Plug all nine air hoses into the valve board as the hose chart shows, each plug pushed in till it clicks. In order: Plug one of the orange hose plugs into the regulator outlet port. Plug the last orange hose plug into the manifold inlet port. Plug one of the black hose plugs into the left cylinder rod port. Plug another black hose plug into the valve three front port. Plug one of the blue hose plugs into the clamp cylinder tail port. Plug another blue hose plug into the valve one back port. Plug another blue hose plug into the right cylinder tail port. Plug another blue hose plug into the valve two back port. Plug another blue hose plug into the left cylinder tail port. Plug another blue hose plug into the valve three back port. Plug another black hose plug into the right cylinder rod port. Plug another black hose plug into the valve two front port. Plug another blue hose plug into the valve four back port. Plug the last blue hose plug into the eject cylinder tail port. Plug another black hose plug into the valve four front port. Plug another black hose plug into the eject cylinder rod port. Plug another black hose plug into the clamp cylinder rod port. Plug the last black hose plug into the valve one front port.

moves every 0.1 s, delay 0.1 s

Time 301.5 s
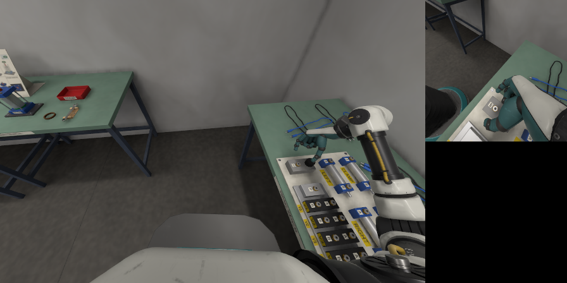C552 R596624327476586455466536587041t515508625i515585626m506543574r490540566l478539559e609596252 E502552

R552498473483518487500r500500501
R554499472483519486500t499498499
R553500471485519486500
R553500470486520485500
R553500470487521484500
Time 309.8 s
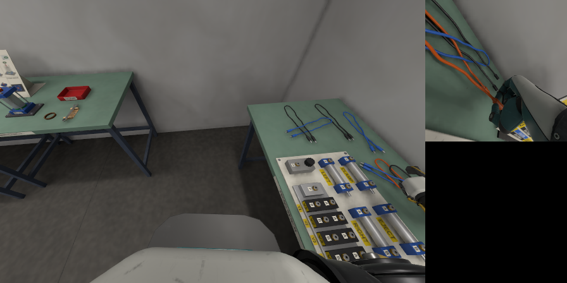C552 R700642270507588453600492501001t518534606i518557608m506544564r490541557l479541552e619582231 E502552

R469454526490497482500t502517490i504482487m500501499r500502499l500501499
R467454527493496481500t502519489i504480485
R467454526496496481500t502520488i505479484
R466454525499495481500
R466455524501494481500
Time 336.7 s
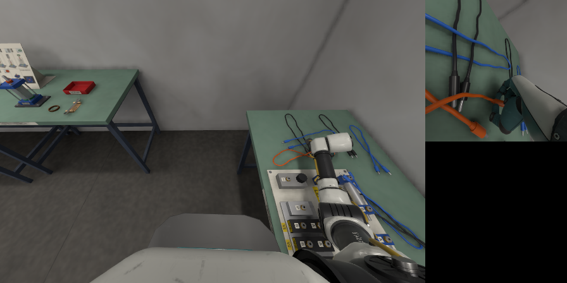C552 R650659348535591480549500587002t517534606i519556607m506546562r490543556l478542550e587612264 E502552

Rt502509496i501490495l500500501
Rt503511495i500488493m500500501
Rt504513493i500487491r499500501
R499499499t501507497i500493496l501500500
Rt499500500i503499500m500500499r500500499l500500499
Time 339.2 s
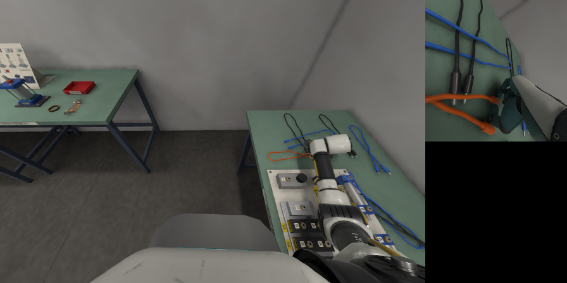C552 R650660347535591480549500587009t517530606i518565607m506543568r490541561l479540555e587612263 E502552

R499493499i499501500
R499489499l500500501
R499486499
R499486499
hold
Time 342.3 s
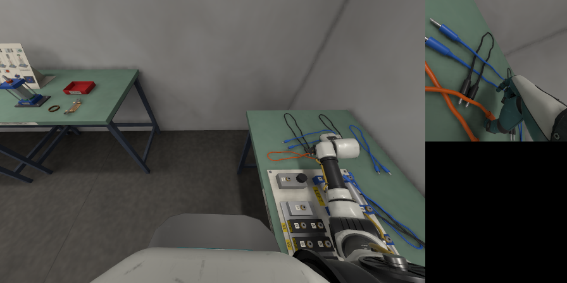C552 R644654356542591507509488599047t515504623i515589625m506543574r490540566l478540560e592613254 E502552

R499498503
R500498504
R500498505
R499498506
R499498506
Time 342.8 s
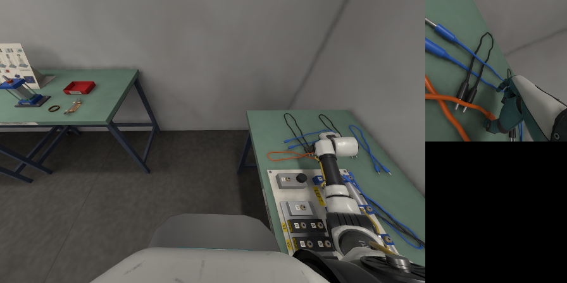C552 R644654358542591507509488599047t515504623i515589624m506543574r490540566l478540560e590612257 E502552

R499498505
hold
R499498500
hold
hold
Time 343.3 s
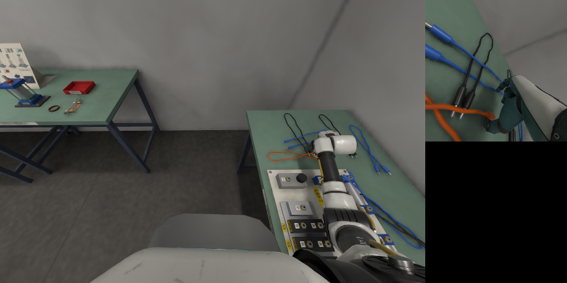C552 R644654360542591507509488599047t515504623i515589625m506543574r490540566l478540560e589612260 E502552

R502497491496500502500t500501499i500497496
R505497483493500505500t501507493i501488483
R506496482492500505500t501511484i501489484
R504497485494500504500t501510485i501491489
R501496491496499502500t500509491i501491498
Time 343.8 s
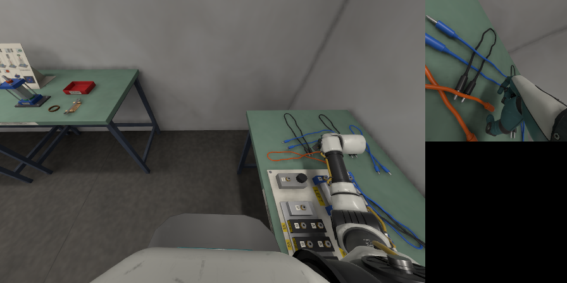C552 R646654354536593498510498600031t517514612i516577609m506543574r490540566l478540560e593610259 E502552

Rt500509497i500495500
R499497500500500500500t500505499i500495500
R499498500i500496500
hold
Rt500502500
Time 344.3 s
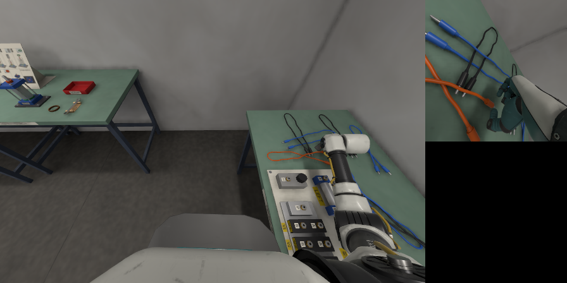C552 R646654353535594497509500600018t516523606i517567608m506543574r490540566l478540560e594609258 E502552

Rt501504500
Rt500502500
Rt501504499i501495498m500500499r500500499l501500499
Rt500501500i500500499m499500500r499500500l501500500
R499498499500499500500i500501500
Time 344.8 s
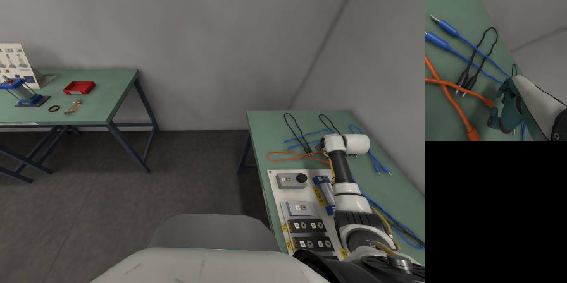C552 R646654353535594497509500600012t517527606i518564607m506543574r490540566l479540559e594609258 E502552

R497501498500493500500m500500501
R496504496500488499500
R497507497500491499500
R498508498
R499506499
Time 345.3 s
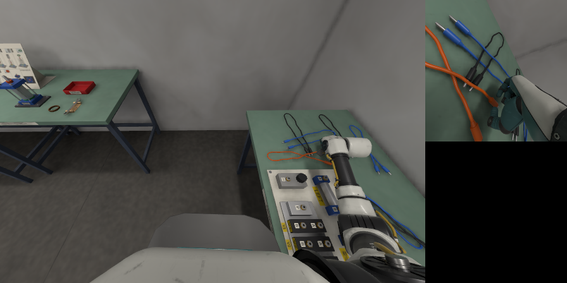C552 R645657352536593501497500600013t517527606i518566607m506543574r490540566l479540560e596609256 E502552

R499504499
hold
hold
hold
R497498499t500505500i500495500
R496498499
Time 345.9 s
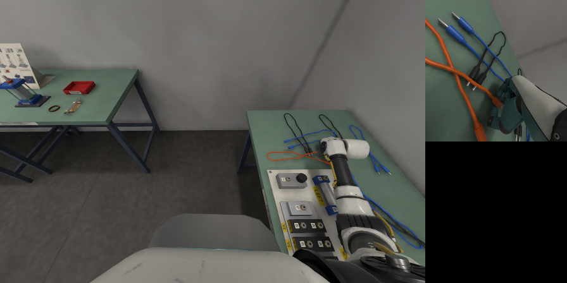C552 R645659352536593501497500600013t517527606i518566607m506543575r490540566l479540560e595609256 E502552

Rt501504500i501495500
R498498499i501495500
Rt500501500i500495500
Rt500502500i500495500
Rt500499500i500499500
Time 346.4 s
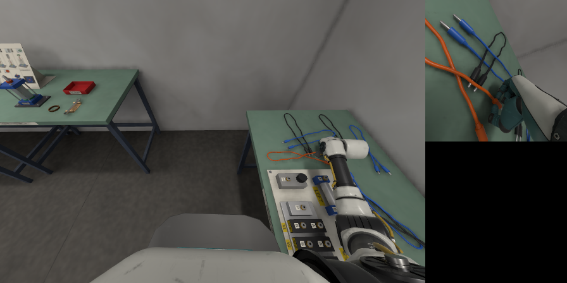C552 R645659352536593501497500600004t518532606i518559608m506543574r490540566l479540560e595610255 E502552

Rt501508496i502493495m500500498r500501498l500500499
Rt502516491i503485490m500500497r501500497l500500497
Rt503521487i504481486m500500497
Rm500500497r500500497l501500497
Rt502520488i503480487m500500497r500500497
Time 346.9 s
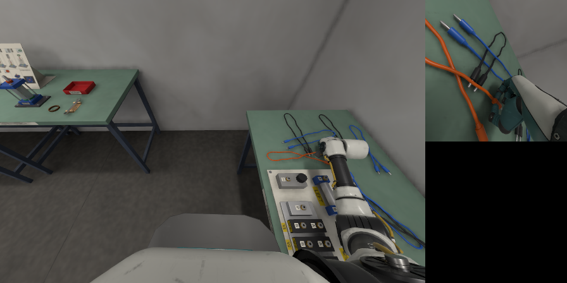C552 R645659352536593501497500600002t518534606i519558608m506543572r490540564l479540557e595610255 E502552

R499497499t501516491i503484490m500500497r500500497l501501498
R501490499t500511494i502488494m500500497r500500497l500500498
R503482499500500501500t500510494i502489494m500500497l500500498
R502473499m500500497r500501497l500500498
R500466500
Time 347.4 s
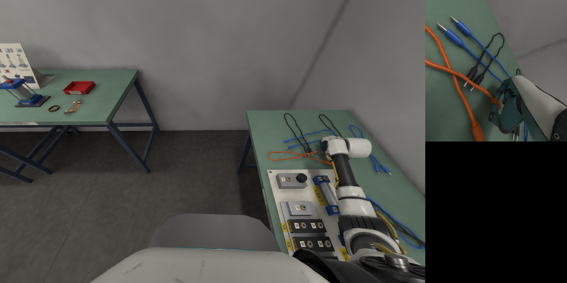C552 R645655352536593501497500600002t518534606i520557609m506543567r490540559l479540554e596608255 E502552

R498459500500500499500m500500497l500501498
R498454501500500498500m500501498r499501499
R499452502500500497500
R499454502500501497500
R498458501501501498500t501510495m500501499r500502499l500501500
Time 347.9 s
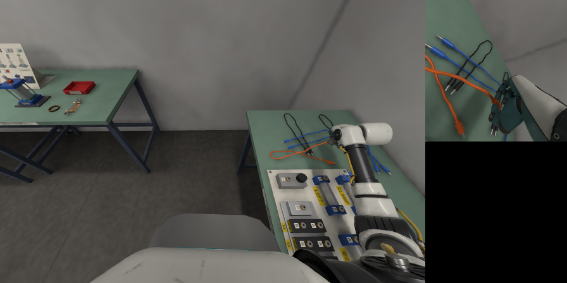C552 R646635352538593501497500600002t518534606i519558609m506544563r490541557l478541551e603603254 E502552

R498466499
R497477498500499501500
R497486497499499503500
R497493497
hold
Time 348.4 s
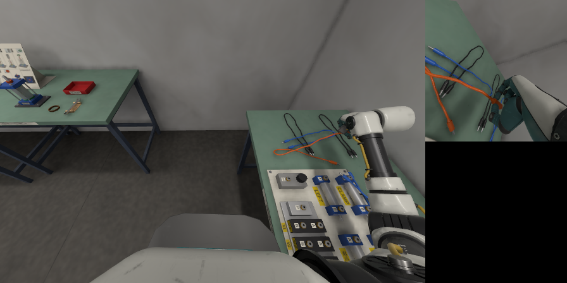C552 R645620352538593501497500600003t518534606i519557608m506545562r490543556l478542551e607597254 E502552

hold
hold
hold
hold
R499499499
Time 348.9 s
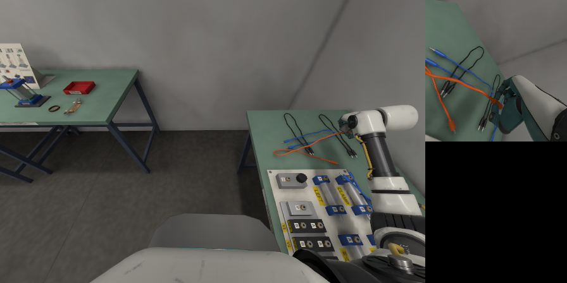C552 R645619352537593501497500600003t518534606i519557608m506545562r490543556l478542551e608597254 E502552

hold
hold
hold
R499498500
B500501499
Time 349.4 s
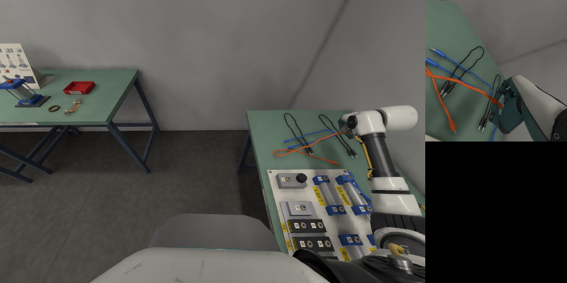C552 R645619352537593501497500600003t518534606i519557608m506545562r490543556l478542551e608597254 E502552

B497508495
B491521488
B486533481
B484539477
B484540476
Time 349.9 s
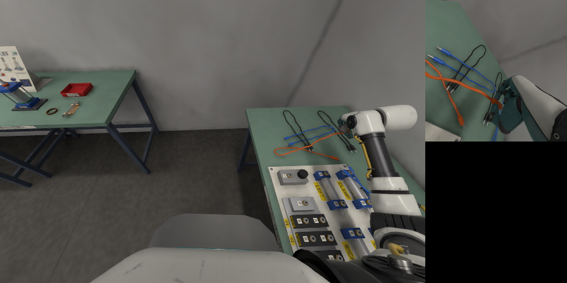C552 R643620351537593501497500600003t518534606i519557608m506545562r490543556l478542551e605597252 E502552

B485538478
R504502502500500501500 B488528484
B494514491
R505503502
hold
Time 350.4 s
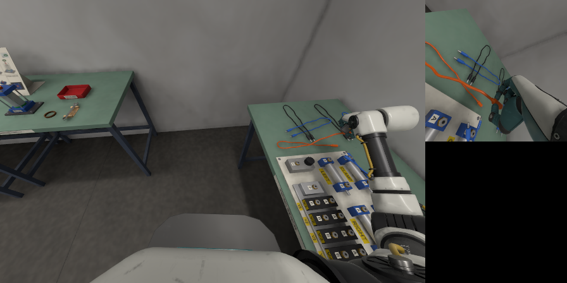C552 R647618352537593502497500600003t518534606i519557608m506545562r490543556l478542551e611596255 E502552

hold
hold
hold
hold
hold
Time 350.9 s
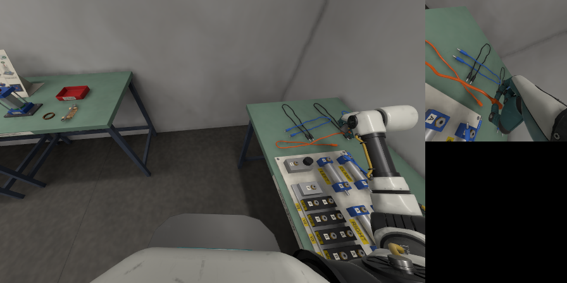C552 R644619352537593501497500600003t518534606i519557608m506545562r490543556l478542551e607597254 E502552

hold
hold
hold
hold
hold
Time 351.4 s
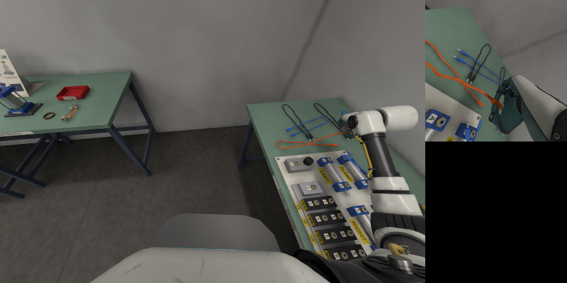C552 R645620352537593501497500600003t518534606i519557608m506545562r490543556l478542551e607597254 E502552

R494498498501504500500
R490498496502509500500
R486498494504513501500
R483498493506516501500t502511495i502488492
R480498491509520502500t502512494i502487491
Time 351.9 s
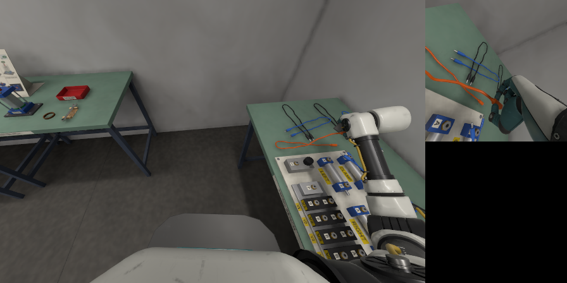C552 R641619351536593500508497600003t518534606i519557608m506545562r490543556l478542551e606599252 E502552

R477498489511522502500t502514493i503485490
R476498488513523503500t502517491i504484489
R476498487516523504500t501519488i504482487
R477497487518521504500t501521487i505481486
R477497486519520505500t501522486i505480485
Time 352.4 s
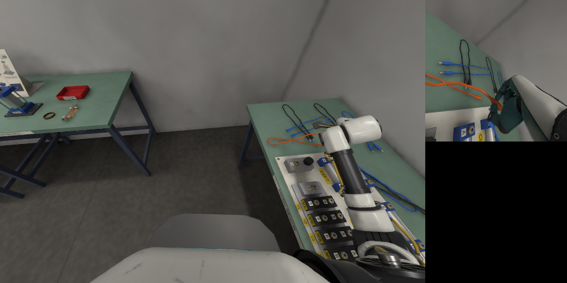C552 R630619345532594508547477585003t520533607i519556608m506545562r490543556l478542551e600608246 E502552

R477497486519519506500
R477497486520517507500
R477497486521516508500
R478496486521515509500
R478497486522514510500
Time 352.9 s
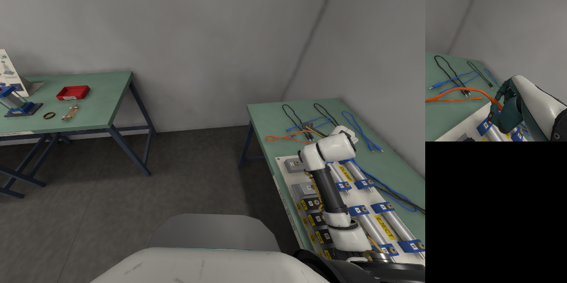C552 R618618339528590532575459552003t520533607i519556608m506545562r490543556l478542551e589618237 E502552

R479497486522513511500
R479498486522512512500
R479498486522511513500
R479499486522511514500
R480500487522510515500t500523485
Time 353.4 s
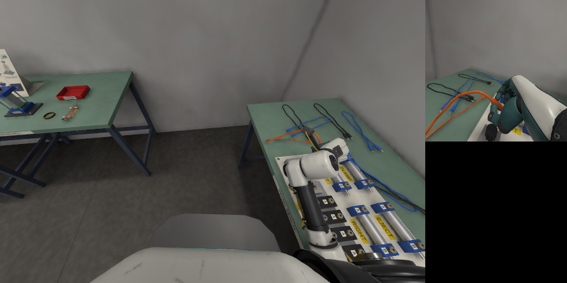C552 R607616332521576561592463515002t520533607i519556608m506545562r490543556l478542551e577625227 E502552

R480502489521509516500
R482506491520508517500
R484517496519507516500
R486528502517506515500
R492531509511504509500
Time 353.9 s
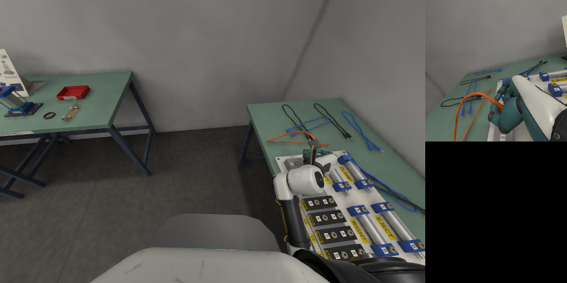C552 R597619327514553584599492489002t520533607i519556608m506545562r490543556l478542551e561629218 E502552

R497530512
R501523512500500500500
R502516509498499499500
R501508505
hold
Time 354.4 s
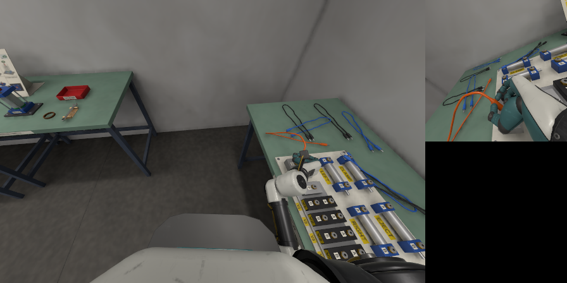C552 R596633332513547587599500485002t520533607i519556608m506545562r490543556l478542551e557630218 E502552

hold
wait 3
R499499501
R498499501
R498499501
hold
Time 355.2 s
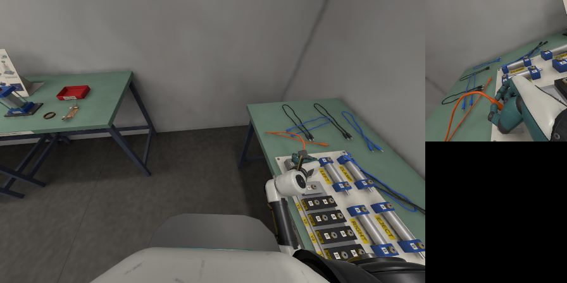C552 R596634333513547587599500486002t520533607i519556608m506545562r490543556l478542551e556630218 E502552

hold
R505505504t499522484
R509510508
R507511507
R502509503
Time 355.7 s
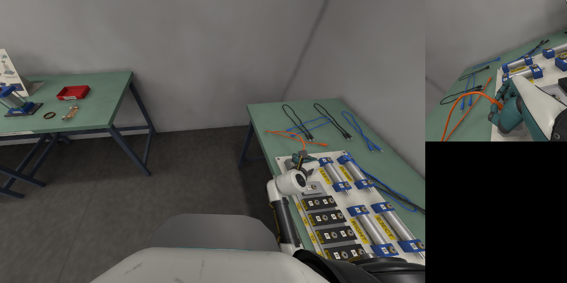C552 R599637335513547587599500486002t520534607i519556608m506545562r490543556l478542551e559630219 E502552

R498506499
R497504498
R498502498
R498502498
R497502497
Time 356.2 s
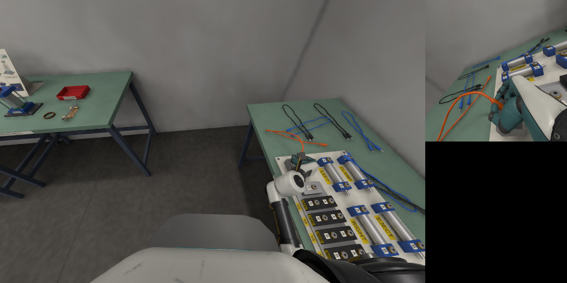C552 R599640335513547588599500486002t519534607i518557608m506545562r490543556l478542551e559630219 E502552

R496502495
hold
R498502496
hold
hold
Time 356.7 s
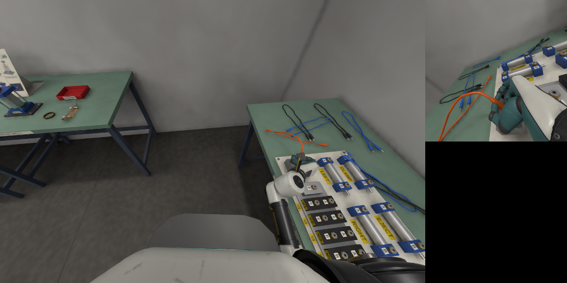C552 R598640334513547588599500486001t519535606i518557609m506545562r490543556l478542551e558630218 E502552

R498502494
R497501491
R496501489
R496502488
R497503488
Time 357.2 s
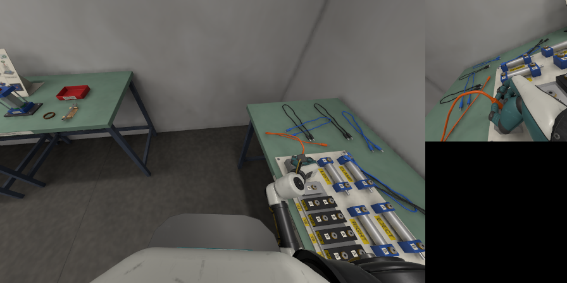C552 R597639332513546588599500486001t519535606i518557609m506545562r490543556l478542551e558629216 E502552

R497503489
R499504494t499520486i505478482
R500502500
R500501502
hold
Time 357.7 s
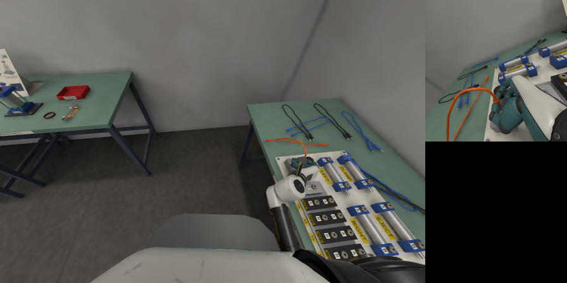C552 R597639331513547588599500486001t518535606i519558609m506545562r490543556l478542551e558629214 E502552

hold
hold
R500501501
R500501504
R500501504t501519488
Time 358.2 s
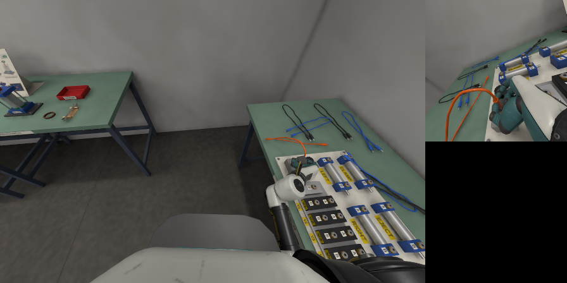C552 R597639331512547588599500486001t518535606i519558609m506545562r490543556l478542551e558629215 E502552

R500501503
R501501500
R502501497
R500501495
R497501496
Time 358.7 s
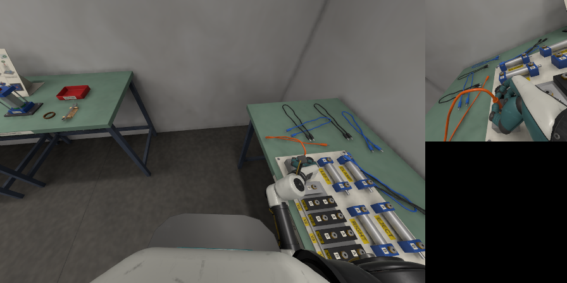C552 R598640332512547588599500486001t518535606i519557608m506545562r490543556l478542551e559629216 E502552

R496501498
R497502500
R499502501
R500503500
R500502498
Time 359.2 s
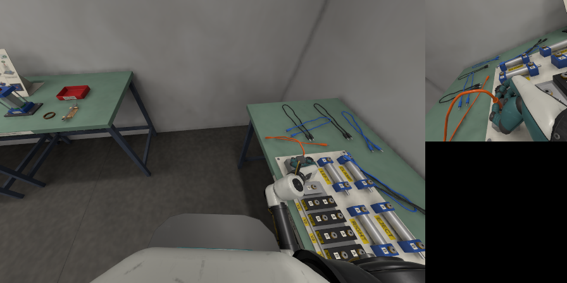C552 R597640332513547588599500486001t517535605i519557609m506545562r490543556l478542551e557629216 E502552

hold
R500502498
hold
hold
R499504499
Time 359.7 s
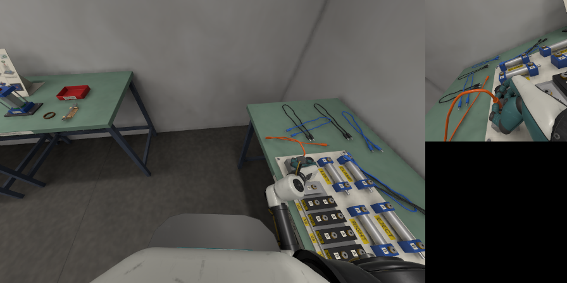C552 R597640331513547588599500486001t518535606i519557609m506545562r490543556l478542551e558629215 E502552

R498507500
R498511500
R499512499
R499514499
R499515499t502520488i504479484
